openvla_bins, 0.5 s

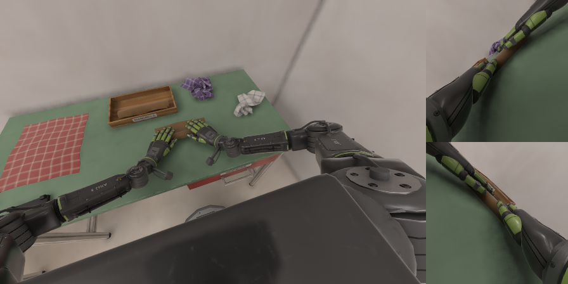R -69 -9 727, -34 20 92, -66 -75 -9, 28, tips 55 104 74, 27 141 99, 4 153 102, -17 144 97, -40 123 85. L -216 37 704, 9 7 99, -18 98 -6, 29, tips 55 -104 75, 27 -142 98, 5 -153 102, -18 -145 98, -40 -123 85. Base. Head -18 58. Camera 1433, 0 -53 -85

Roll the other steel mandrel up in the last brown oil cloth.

133 136 109 128 128 128 78 128 128 128 128 130 126 128 128 128 128 128 128 128 128 128 128 128 128 128 128 128 73 128 128 128 128 127 128 128 128 128 128 128 128 128 128 128 128 128 128 128 128
